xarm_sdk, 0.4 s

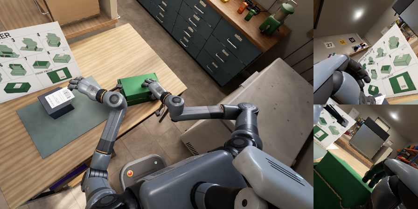R 532 -77 906, 44 13 -89, 86 24 46, 52, tips 17 14 124, 27 83 125, 6 82 125, -15 76 121. L 614 256 953, 46 52 -72, -48 -54 -69, 28, tips 17 -25 124, 26 -69 124, 6 -69 124, -15 -69 121. Base. Camera 172 162 1645, 32 -32 -89, -35 -91 20
right.set_servo_cartesian([531.5, -77.1, 906.4, 152.8, -0.5, 106.1])
right.set_gripper_position(456)
right.move_thumb(17.0, 14.1, 123.7)
right.move_index(26.8, 82.5, 124.7)
right.move_middle(5.6, 81.8, 124.9)
right.move_ring(-15.2, 76.4, 121.1)
left.set_servo_cartesian([614.0, 255.6, 953.5, -136.3, 0.1, -41.7])
left.set_gripper_position(248)
left.move_thumb(16.5, -24.5, 123.8)
left.move_index(25.5, -69.2, 124.5)
left.move_middle(5.6, -68.9, 124.3)
left.move_ring(-14.6, -69.5, 121.0)
base.move(0.0, 0.0, 0.0)

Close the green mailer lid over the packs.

right.set_servo_cartesian([521.3, -80.8, 901.6, 157.4, -0.7, 107.1])
right.set_gripper_position(482)
right.move_thumb(17.0, 13.1, 123.7)
right.move_index(26.8, 83.5, 124.7)
right.move_middle(5.6, 83.7, 125.0)
right.move_ring(-15.2, 78.4, 121.1)
left.set_servo_cartesian([614.2, 255.3, 953.4, -136.3, 0.1, -41.8])
left.set_gripper_position(247)
left.move_thumb(16.3, -24.5, 123.5)
left.move_index(25.5, -69.5, 124.3)
left.move_middle(5.6, -69.1, 124.3)
left.move_ring(-14.7, -69.4, 121.1)
